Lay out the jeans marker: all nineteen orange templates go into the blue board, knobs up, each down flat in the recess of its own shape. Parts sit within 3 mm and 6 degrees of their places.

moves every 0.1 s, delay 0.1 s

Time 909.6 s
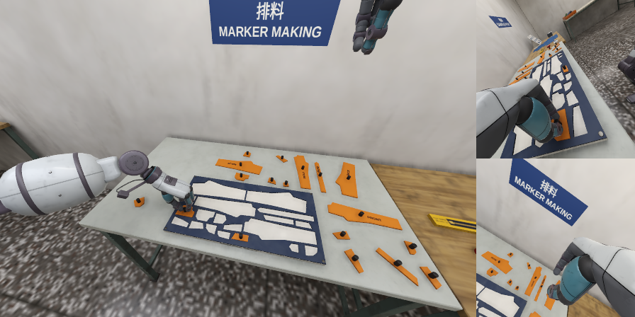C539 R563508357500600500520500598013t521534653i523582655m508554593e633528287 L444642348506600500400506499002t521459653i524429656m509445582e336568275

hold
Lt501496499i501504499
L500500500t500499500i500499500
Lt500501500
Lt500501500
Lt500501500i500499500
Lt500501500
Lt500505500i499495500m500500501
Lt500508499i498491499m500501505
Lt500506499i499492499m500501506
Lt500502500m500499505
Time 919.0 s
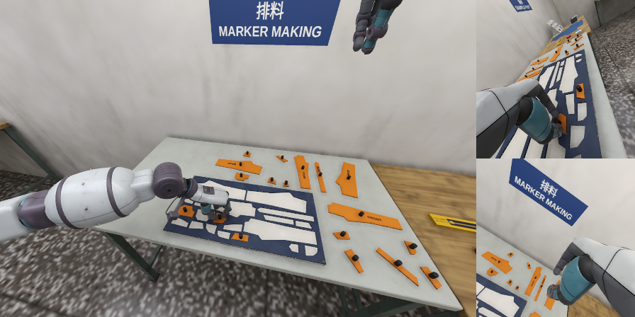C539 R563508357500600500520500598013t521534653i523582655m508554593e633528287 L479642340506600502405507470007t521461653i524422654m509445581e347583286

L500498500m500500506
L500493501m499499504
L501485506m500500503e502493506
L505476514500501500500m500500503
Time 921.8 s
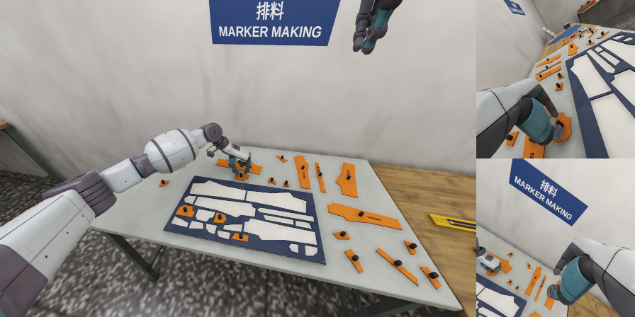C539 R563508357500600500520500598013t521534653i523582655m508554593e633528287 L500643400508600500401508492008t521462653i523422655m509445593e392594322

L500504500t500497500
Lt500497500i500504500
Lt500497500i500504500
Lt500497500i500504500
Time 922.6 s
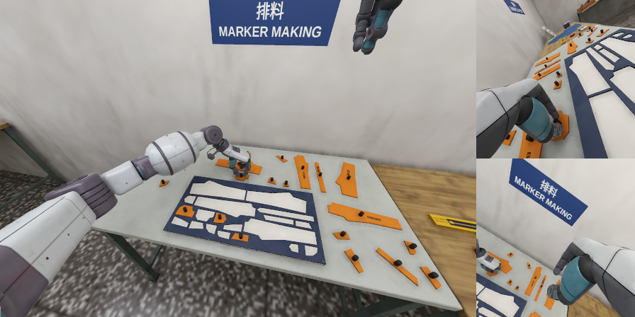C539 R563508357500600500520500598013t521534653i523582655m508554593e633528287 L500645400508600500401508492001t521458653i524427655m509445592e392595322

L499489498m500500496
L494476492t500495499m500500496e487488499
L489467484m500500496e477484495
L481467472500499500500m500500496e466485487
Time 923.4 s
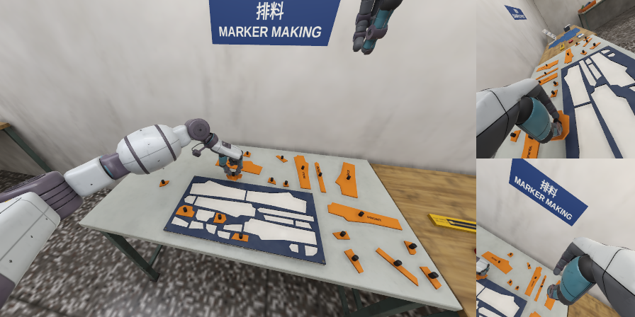C539 R563508357500600500520500598013t521534653i523582655m508554593e633528287 L489629384507600501401508490000t521457653i524427655m509446582e373587313

L467500453499498499500e456487463
L467501452499498500500e458484462
L468499453499498500500e461480461
L469501455499498500500e464478461
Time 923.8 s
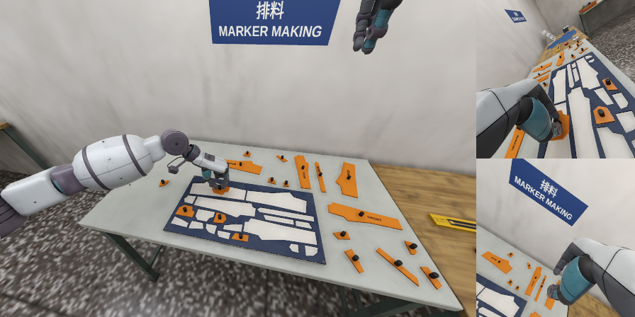C539 R563508357500600500520500598013t521534653i523582655m508554593e633528287 L476629363508600502401508486001t521457653i524427655m509445581e354581297

L472502459
L479509469499499500500
L487515481
L494521491
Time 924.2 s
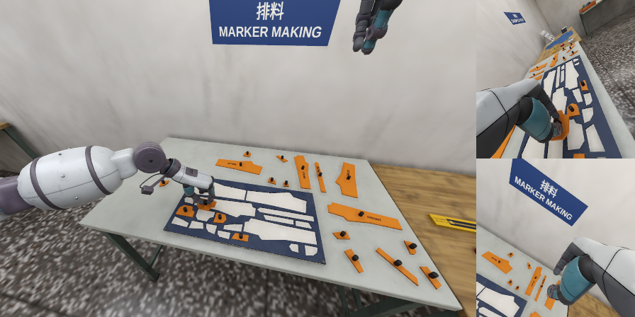C539 R563508357500600500520500598013t521534653i523582655m508554593e633528287 L464630346508600502402508484001t521457653i524427655m509445581e341573282

L498522497
L500517500499500500500
L500509500
L500503499
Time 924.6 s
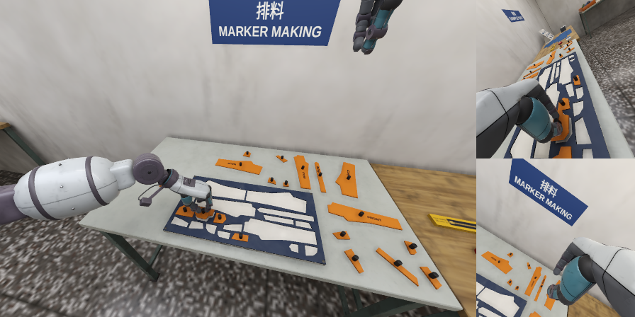C539 R563508357500600500520500598013t521534653i523582655m508554593e633528287 L463639344508600501402508483001t521457653i524427655m509445581e340574280

hold
L500500500
hold
hold
hold
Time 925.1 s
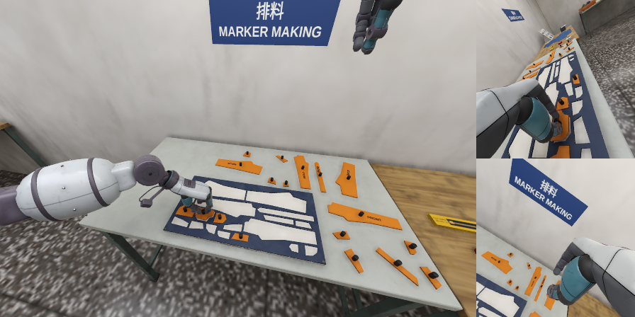C539 R563508357500600500520500598013t521534653i523582655m508554593e633528287 L463640344508600501402508483001t521457653i524427655m509445581e340574280

L500501500501498500500
L500502500501496499500
L500503500500496499500
L500503500500498500500
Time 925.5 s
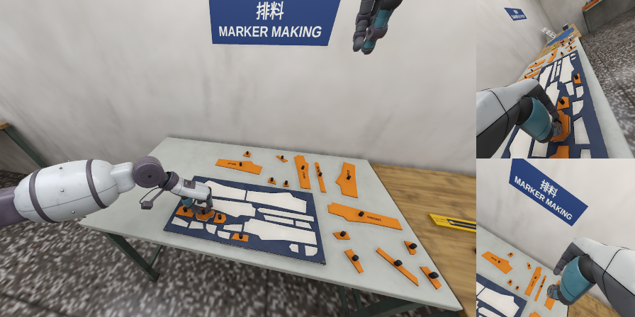C539 R563508357500600500520500598013t521534653i523582655m508554593e633528287 L463640344508600502402508481001t521457653i524427655m509445581e340574279

L500504500
L500504500
L500503500
L500502500
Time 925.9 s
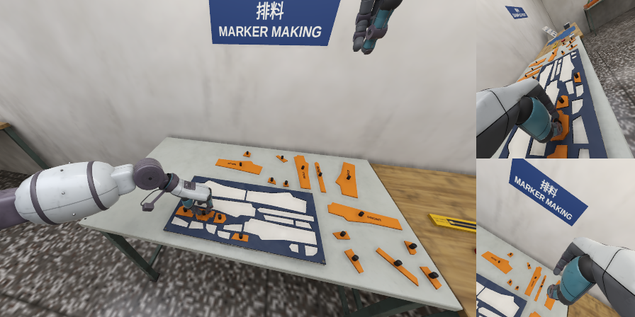C539 R563508357500600500520500598013t521534653i523582655m508554593e633528287 L463642344508600502403508479001t521457653i524427655m509445581e340574279

hold
L500501500
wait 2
L500500500t501496499i500504499
Lt500499500i500501500
Lt500501500i500499500
hold
L500500500t500501500i500499500
Lt500501500i500499500
Lt500503500i499497500
Lt500507500i499493500m500500503
Lt500506500m500502505
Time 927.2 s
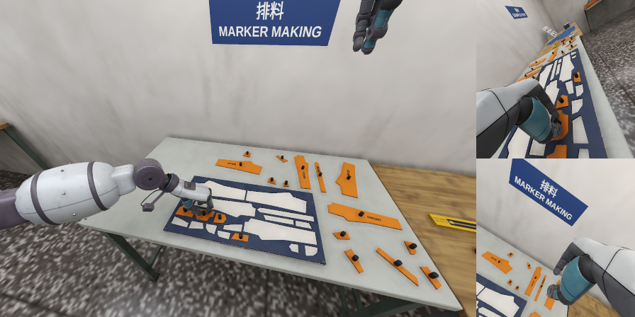C539 R563508357500600500520500598013t521534653i523582655m508554593e633528287 L463642344508600502403508479004t521459653i524425655m509445581e340574279

L500498500m500502506
L501494501m500502505
L502487504m500501504
L506478512m500500503
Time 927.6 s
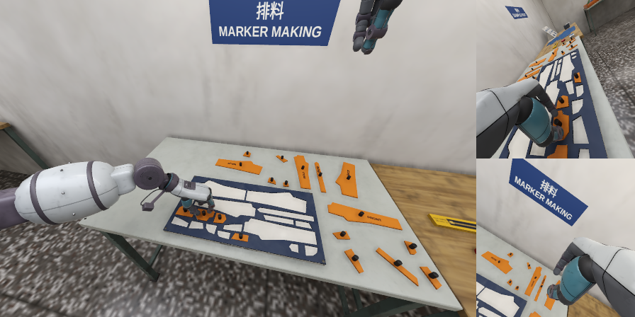C539 R563508357500600500520500598013t521534653i523582655m508554593e633528287 L463641344508600502403508479012t521465653i523419655m509447588e340574279

L510473523m500499503
L516480536e519511527
L521490545e526515534
L524497550500499500500m499499502
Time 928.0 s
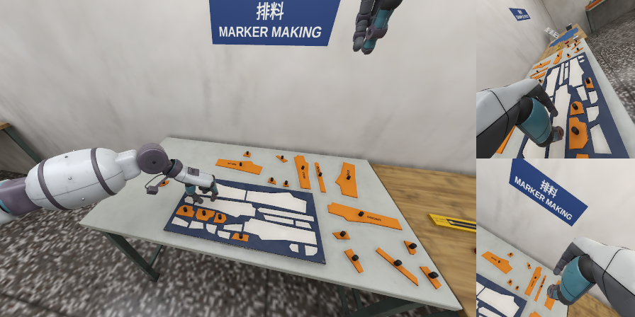C539 R563508357500600500520500598013t521534653i523582655m508554593e633528288 L467632353508600502403508479012t521465653i523419655m509447591e344576286

L524499551
L524500551
L524500550
L524500550501499501500e538508533
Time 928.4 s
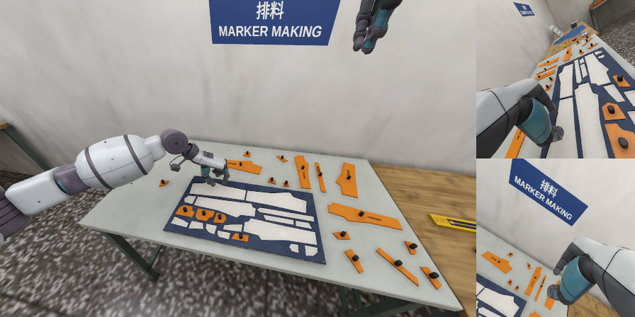C539 R563508357500600500520500598013t521534653i523582655m508554593e633528287 L475631372508600501403509478013t521465653i523419655m508446593e359584301

L523500551e539504532
L523500552501499500500e541504531
L524501551501499500500e543503529
L524501551e545501529
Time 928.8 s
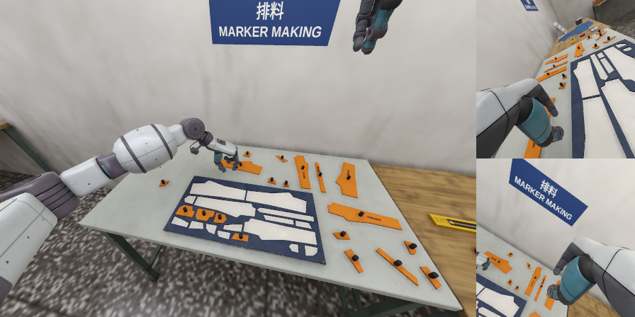C539 R563508357500600500520500598013t521534653i523582655m508554593e633528287 L487631397508600501403508478013t521465653i523418655m508446593e377587316

L524500551e547498528
L523501551501498500500e549496526
L523500551e552492525
L523501551
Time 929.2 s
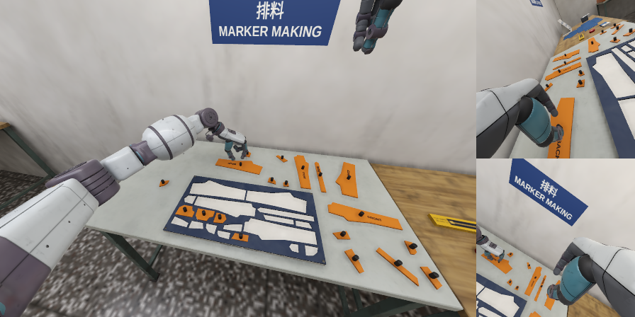C539 R563508357500600500520500598013t521534653i523582655m508554593e633528287 L497630418509600500403509477013t521465653i523418655m508446593e397586328

L523502550502499501500
L521505547
L518509540
L512515526501499501500
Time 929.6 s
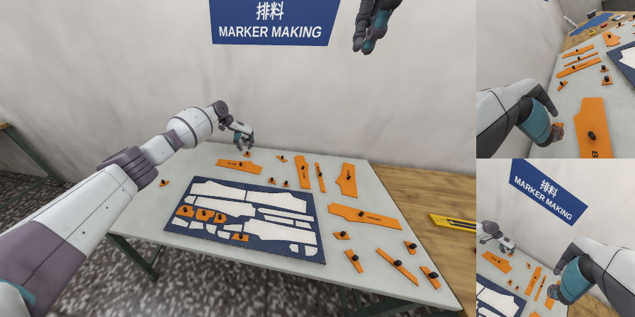C539 R563508357500600500520500598013t521534653i523582655m508554593e633528287 L505631437509600501403509476013t521465653i523418655m508446593e424581338

L506517515
L500514507
L498509503
hold
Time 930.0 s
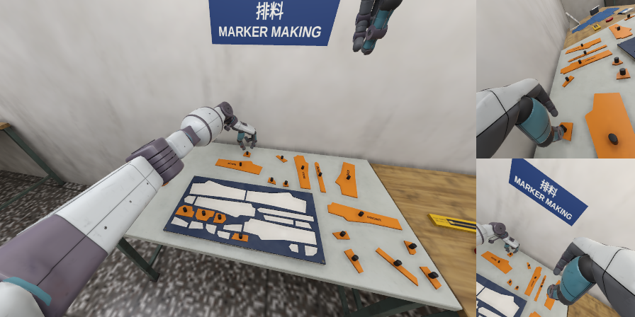C539 R563508357500600500520500598013t521534653i523582655m508554593e633528287 L510637447509600501403508475013t521465653i523418655m508446593e439578341

hold
hold
L501504500
L501508500t500499501i500503500
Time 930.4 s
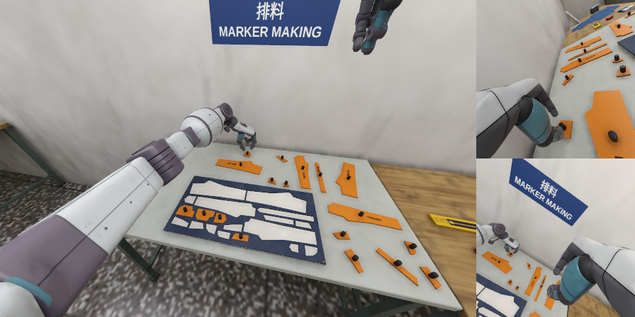C539 R563508357500600500520500598013t521534653i523582655m508554593e633528287 L510638448508600501404508475013t521465653i523418655m508446593e440579341

L500512500t500496500i500506500
L500513500t500495500
L500511500t501494500i501506500
L500508500i501506500
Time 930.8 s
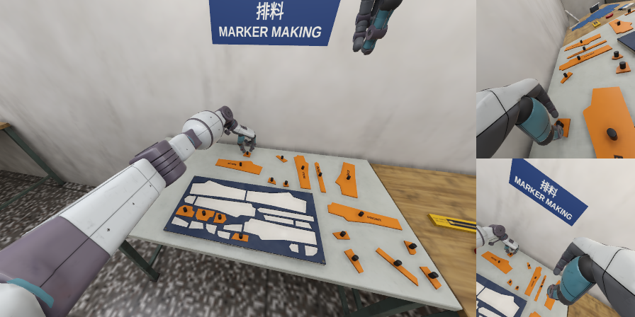C539 R563508357500600500520500598013t521534653i523582655m508554593e633528287 L510643448508600501404508475008t521463653i523423655m508446593e442580340

Lt500496500i501506500
Lt500495500i501506500
Lt500497499i500504499m500500499
L500501500t501494498i501506497m501500496
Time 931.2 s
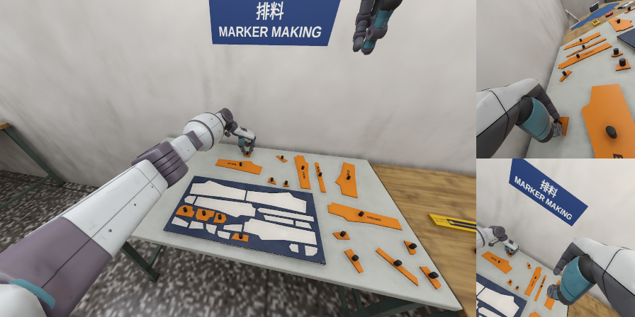C539 R563508357500600500520500598013t521534653i523582655m508554593e633528287 L510645448508600502404508475002t521459654i524428656m508446593e442581340

Li501506497
Lt501491498i502508498m500500496
L500499500i501508498m500500496
L500495499
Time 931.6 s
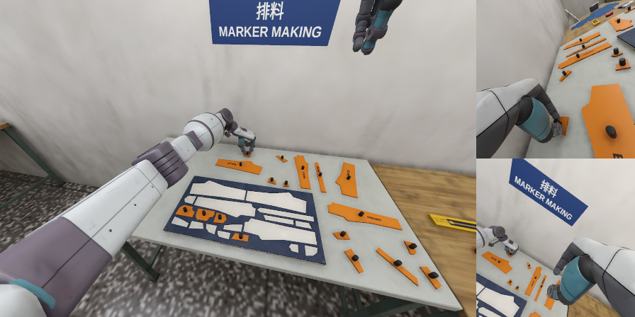C539 R563508357500600500520500598013t521534653i523582655m508554593e633528287 L510645448508600502404508475000t522458653i525428655m509446589e443581340

L499489498500499500500m500500496
L494478493500495500500e461502498
L488469487500492500500m500500496e444503494
L481471479500488500500e434505489
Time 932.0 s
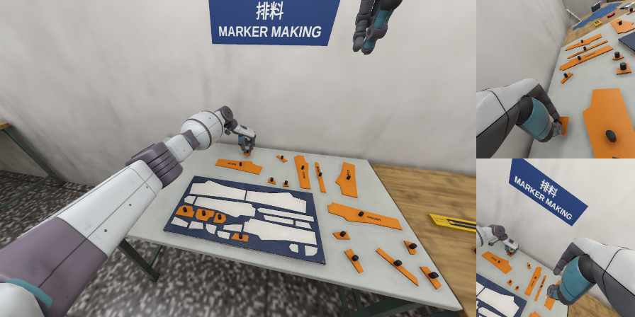C539 R563508357500600500520500598013t521534653i523582655m508554593e633528287 L510641447508600502404508474000t521458654i524429655m509446585e435581340

L478478473500484499500e431506484
L475487468500482499500m500499498
L471492463500479499500
L466497457499475499500
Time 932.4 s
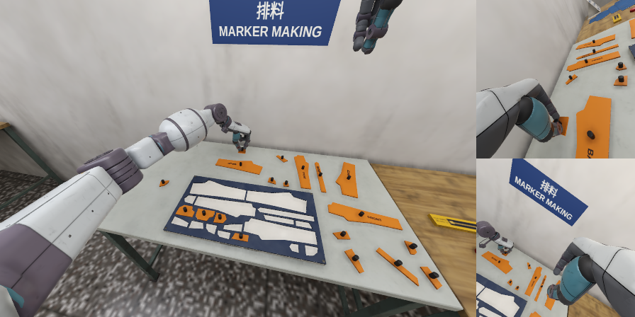C539 R563508357500600500520500598013t521534653i523582655m508554593e633528287 L500630435506600504413508452000t521458654i524429655m509445582e407582333

L464500454499473499500
L464500453499473499500
L464500453499473499500
L464500454499472499500e458499468
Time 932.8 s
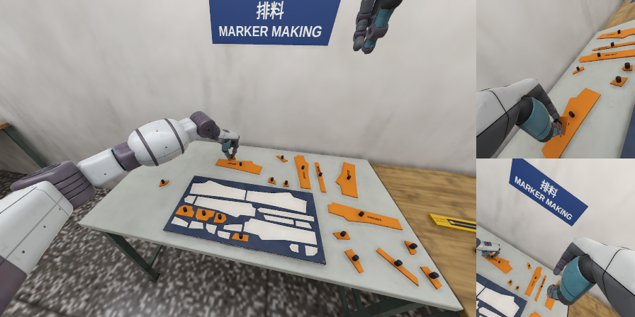C539 R563508357500600500520500598013t521534653i523582655m508554593e633528287 L485629416505600507437508422001t521458654i524429655m509445581e380584319

L465500454498472500500e464498471
L465500454498473500500e470499473
L464501453499473500500e474499474
L463500454499472500500e477497476
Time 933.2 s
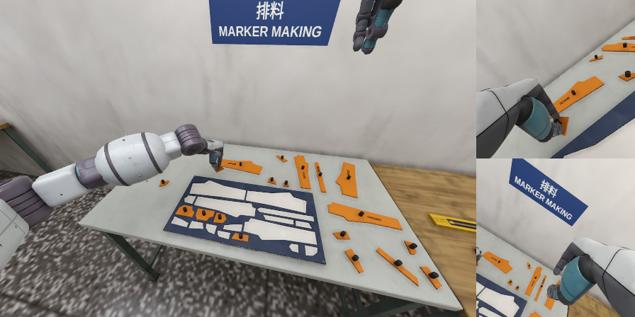C539 R563508357500600500520500598013t521534653i523582655m508554593e633528287 L470629396504600508473508404001t521458654i524429655m509445581e363584306

L463501454498472501500e480497479
L464502455498472501500e484498481
L467506457498474501500e487500483
L470512461498476501500e489502485
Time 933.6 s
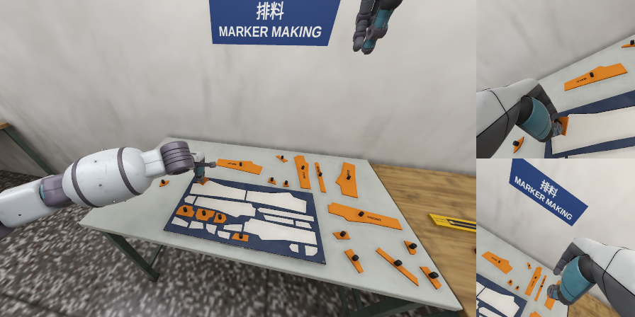C539 R563508357500600500520500598013t521534653i523582655m508554593e633528287 L454629376501600509514508401001t521458654i524429655m509445581e353583295

L477520471498482501500e494505489
L486524483499489501500e498507493
L494521493499495501500
L498514498498498501500
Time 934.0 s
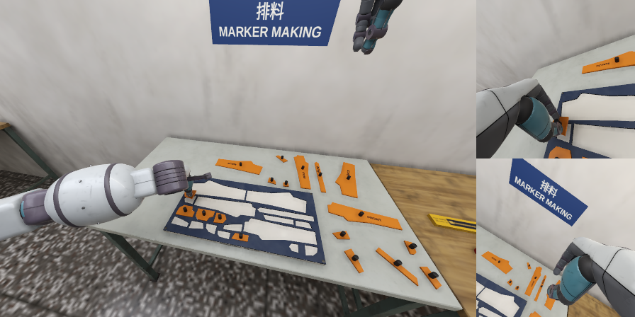C539 R563508357500600500520500598013t521534653i523582655m508554593e633528287 L444636364500600509539508408001t521458654i524429655m509445581e349584289

L500506500
hold
hold
L501501500
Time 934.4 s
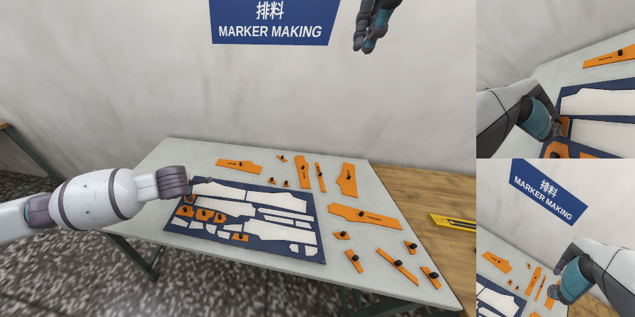C539 R563508357500600500520500598013t521534653i523582655m508554593e633528287 L444640363499600507541507409001t521458654i524429655m509445581e349585289

L501502500499499501500
L500504500
L500505501
L499505501
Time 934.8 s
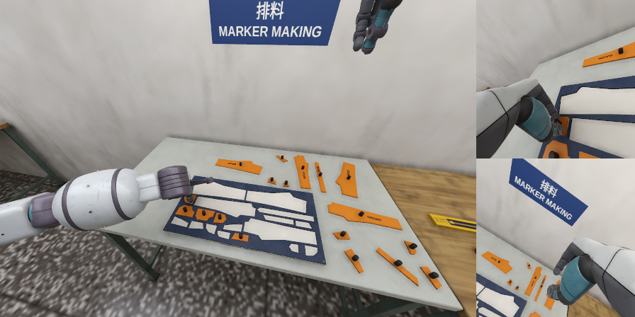C539 R563508357500600500520500598013t521534653i523582655m508554593e633528287 L444641363498600506542506409001t521458654i524429655m509445581e350586289

L499504500
hold
hold
hold
Lt501496499i501504499
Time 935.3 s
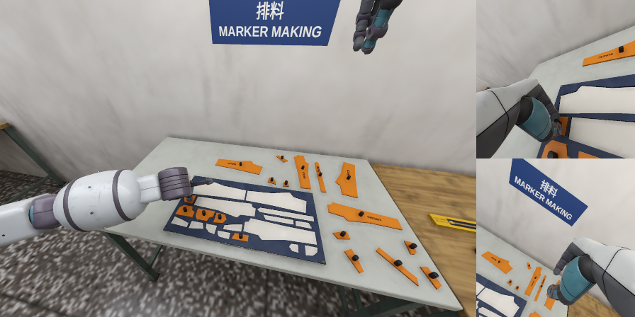C539 R563508357500600500520500598013t521534653i523582655m508554593e633528287 L444642363498600506542507409001t521458653i524429655m509445581e350586289

Lt501500500i500501500
L500500500t500501500i500499500
Lt500501500
Lt500501500i500499500
Lt500501500i500499500
Lt500505500i499495500m500500501
Lt500508499i499491499m500501506
L500498500t500506499m500500505
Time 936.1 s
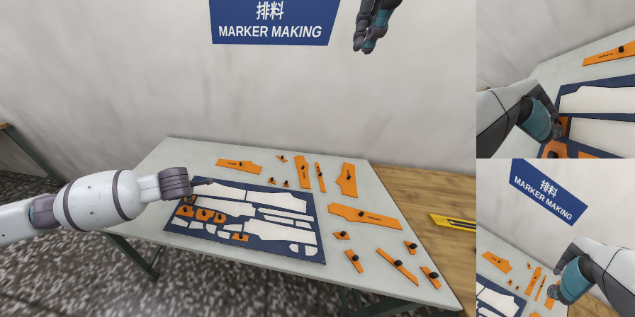C539 R563508357500600500520500598013t521534653i523582655m508554593e633528287 L444642363498600506542506409007t521462654i524425655m509445581e350586289

L501494501t500502500i499495500m500499505
L505487502500501500500m500498504
L513477504500503500500m500500503
L524474508500505500500i500501500m500500503
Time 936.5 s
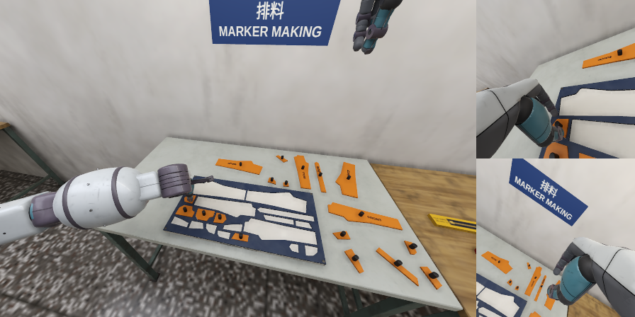C539 R563508357500600500520500598013t521534653i523582655m508554593e633528287 L445638363498600506541506409015t521466653i523418655m509444588e351586290

L537480512500508500500m500500502e523506525
L546490515500510500500m500500502e530510530
L551496516500511500500m500500502e535514530
L553500516500511500500m500501502e537515528
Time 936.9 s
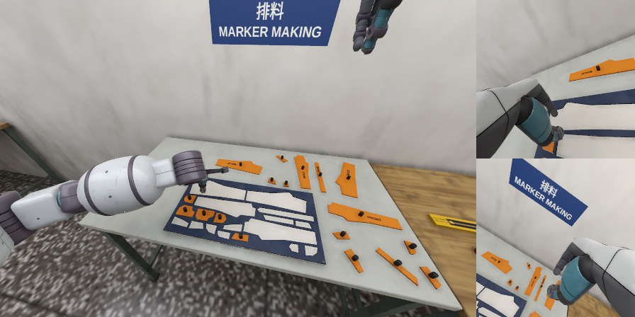C539 R563508357500600500520500598013t521534653i523582655m508554593e633528287 L461631369499600506529506405014t521466653i523418655m509444590e360588300

L553500516501511500500e538512527
L552500516501511500500m500501501e537510525
L552500515501511500500m500501501e537509523
L552499516501511499500e537507522
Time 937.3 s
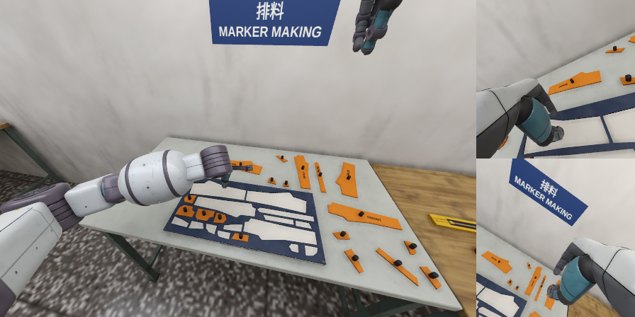C539 R563508357500600500520500598013t521534653i523582655m508554593e633528287 L484631376499600506513507401013t521466653i523418655m509445592e376594312

L552501516500511499500e538506521
L552501516501511499500e538504520
L552499517501511499500e538502518
L552500516501512499500e539501516
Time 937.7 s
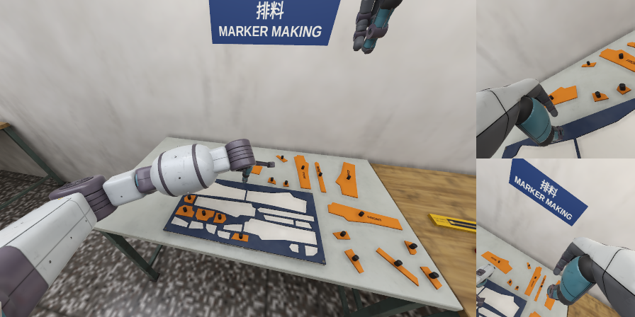C539 R563508357500600500520500598013t521534653i523582655m508554593e633528287 L504631382500600507499507400013t521466653i523418655m509446593e393596322

L552500516501512499500e539500515
L551502515501511499500e538500514
L546506514501510499500e535501511
L537510512501508499500e528502507
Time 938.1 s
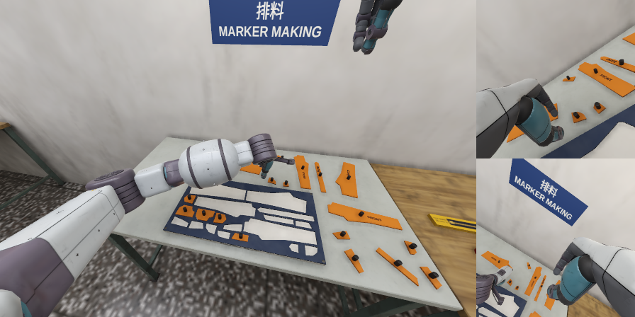C539 R563508357500600500520500598013t521534653i523582655m508554593e633528287 L529631390501600507480507402013t521466653i523418655m509446593e410596329

L524516508501505499500
L512517505
L503513502500501499500
L500507501
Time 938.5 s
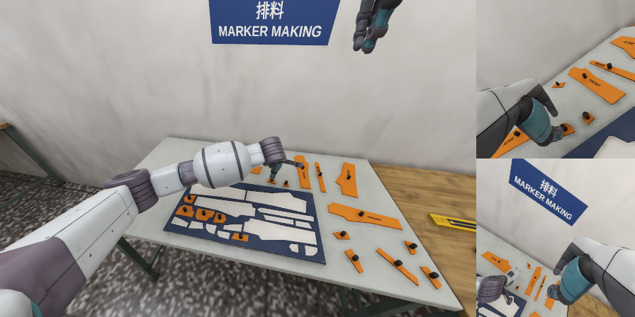C539 R563508357500600500520500598013t521534653i523582655m508554593e633528287 L538637393502600507474507404013t521466653i523418655m509446593e420597331

L499503500
hold
hold
hold
L500504500
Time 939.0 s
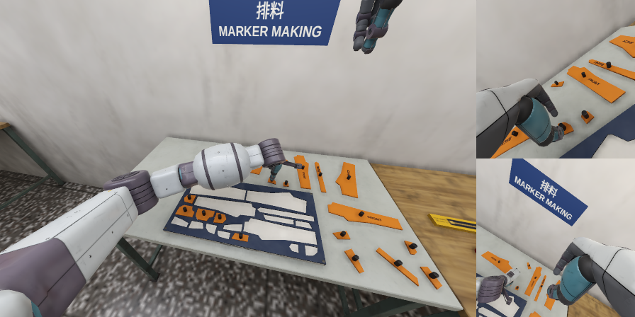C539 R563508357500600500520500598013t521534653i523582655m508554593e633528287 L538638393502600507473507404013t521466653i523418655m509446593e420598330

L499508500t500497500i500503500
L499512500t500494500i501507500
L500513500
L501512500t500495500i501507500
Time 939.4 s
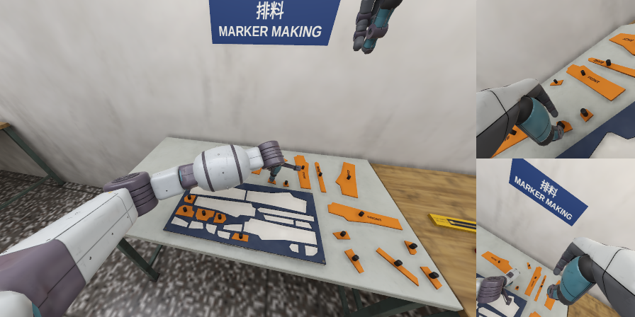C539 R563508357500600500520500598013t521534653i523582655m508554593e633528287 L538641393502600507474507404009t521463654i523421655m509446593e419600329

L500509500t500495500i501507500
Lt500495500i501506500
Lt500499499i500503499
Lt501496498i501505498m500500498
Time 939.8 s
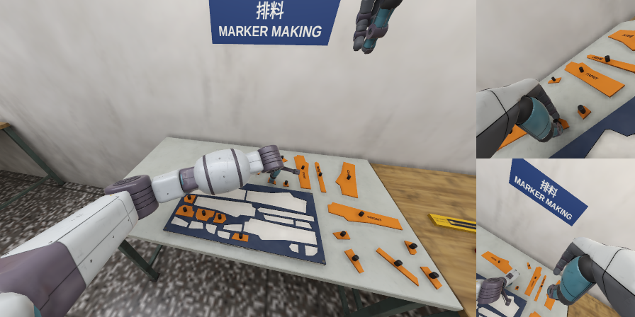C539 R563508357500600500520500598013t521534653i523582655m508554593e633528287 L538645393502600507473507404001t521458654i524428656m509446593e420602328

Lt501494497i501507497m500501496
Lt501493498
Lm500500496
L500499500m500500496
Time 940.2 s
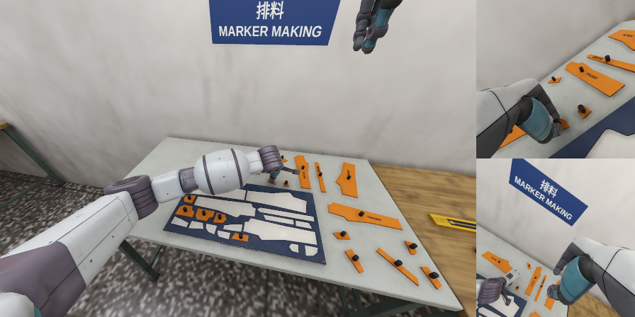C539 R563508357500600500520500598013t521534653i523582655m508554593e633528287 L538645393502600507473507404000t521458653i524429655m509447590e420602328

L500495500m500500496
L499488499500502500500m500500496e496492503
L495475496500506500500e487485505
L490466491500512500500m500499497e478481504
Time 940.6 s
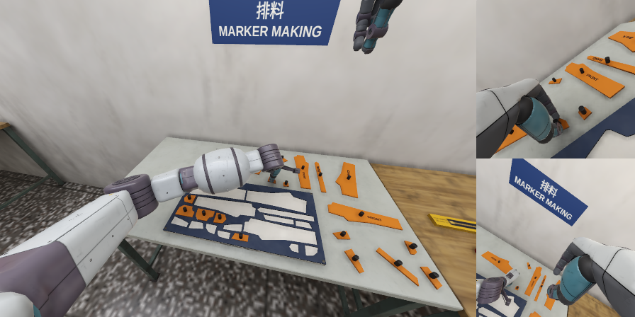C539 R563508357500600500520500598013t521534653i523582655m508554593e633528287 L538643393503600507472508404000t521458653i524429655m509446585e419600329

L484468485500520500500e465480500
L479477481500526500500e456481495
L475489479500529499500m500499498e453483491
L474496478499531499500
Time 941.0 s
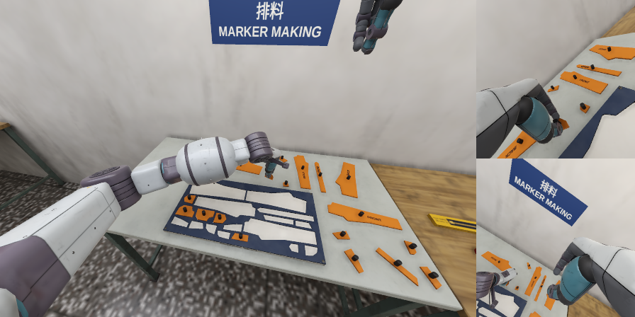C539 R563508357500600500520500598013t521534653i523582655m508554593e633528287 L532631387504600507448508415001t521458653i524429655m509445582e406592329

L474500477499531500500
L475500477499531500500
L475501478499532499500
L475500478499532499500
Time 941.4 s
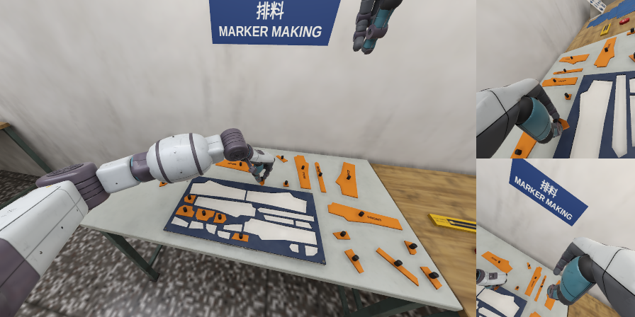C539 R563508357500600500520500598013t521534653i523582655m508554593e633528287 L521630377506600506416508446001t521458653i524429655m509444581e388586324

L475500478499531500500
L475500478498531500500
L475500478498531500500
L476500478499531500500
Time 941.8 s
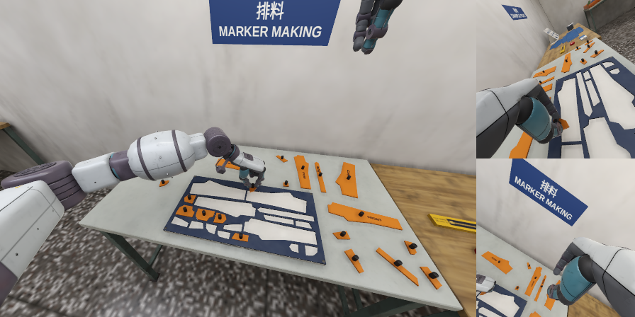C539 R563508357500600500520500598013t521534653i523582655m508554593e633528287 L511630367508600502401508489001t521458653i524429655m509444581e378582320

L476500478499532500500
L475501478498532501500
L475501477499531501500e501498501
L476501477499531501500e502497502
